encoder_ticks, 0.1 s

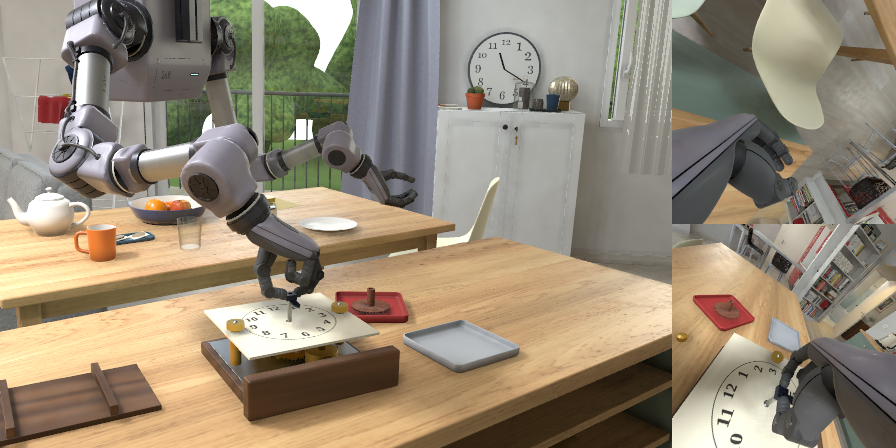R joints 22 41 78 64 -73 -42, 550 -500 961, 3 1 -100, 84 54 3, 4, tips 15 32 108, 22 58 110, 5 45 62, -12 43 56, -28 40 51. L joints 4 4 111 154 69 34, 558 308 998, 84 55 4, -3 -2 100, 17, tips 15 -31 124, 22 -62 125, 5 -63 125, -12 -63 121, -32 -64 109. Torso joints 537. Base. Camera 891 -1374 1301, -29 93 -23, 95 31 2
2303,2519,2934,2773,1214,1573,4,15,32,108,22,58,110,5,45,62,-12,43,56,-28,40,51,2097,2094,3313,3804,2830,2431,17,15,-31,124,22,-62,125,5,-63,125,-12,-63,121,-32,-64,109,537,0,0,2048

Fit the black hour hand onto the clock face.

2305,2516,2928,2772,1214,1562,0,17,43,103,21,47,103,5,45,63,-12,42,56,-27,40,51,2097,2094,3313,3804,2830,2431,16,15,-31,124,21,-62,125,5,-64,125,-12,-63,121,-32,-63,109,537,0,0,2048
